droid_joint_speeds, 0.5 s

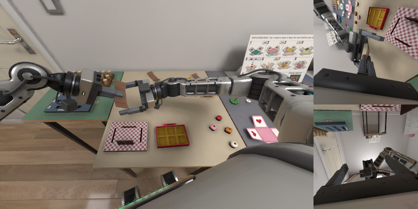R joints 61 48 -86 106 -8 24 -118, 419 7 968, 12 99 -7, -98 11 -15, 110. L joints 60 42 -60 110 -79 59 44, 416 11 994, 0 -81 -58, 19 57 -80, 1. Torso joints 398. Base. Head -20 50. Camera 112 -26 1266, 60 -22 -77, -34 -94 0

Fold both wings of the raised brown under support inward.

[0.13, 0.16, 0.01, 0.18, 0.00, -0.01, 0.15, 0.31, 0.00, 0.00, 0.00, 0.00, 0.00, 0.00, 0.00, 1.00, 0.000, 0.000, 0.000, 0.000, 0.00, 0.00]
